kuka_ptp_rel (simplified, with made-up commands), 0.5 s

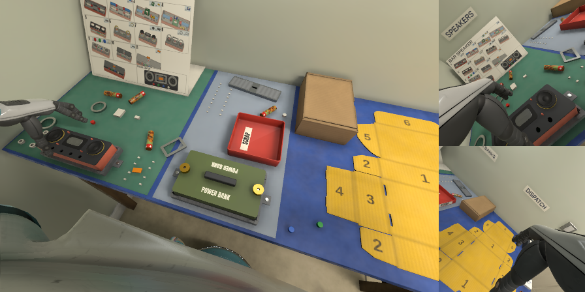R joints -8 75 76 125 95 -112 22, 314 -453 313, 0 0 -100, 100 0 0, 96, tips 15 -12 123, 21 106 124, 4 106 125. L joints 101 127 -101 127 86 -45 0, 306 497 84, 1 -6 -100, -100 0 -1, 96, tips 15 12 123, 24 -104 125, 6 -106 126. Torso joints 251. Base. Head 18 57. Camera 157 22 470, 52 17 -84, 31 -95 0

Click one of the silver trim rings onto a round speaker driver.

R: PTP_REL {A1 0.05, A2 0.04, A3 0.07, A4 -0.05, A5 0.06, A6 -0.07, A7 0.00}
L: PTP_REL {A1 1.14, A2 -14.16, A3 2.05, A4 -11.31, A5 -6.34, A6 -2.51, A7 13.93}
L: GRIP(61.4)
L: SET_thumb({thumb_x 0.0, thumb_y -17.7, thumb_z 1.1})
L: SET_index({index_x -0.2, index_y 18.1, index_z 0.9})
L: SET_middle({middle_x -0.1, middle_y 20.1, middle_z 0.3})
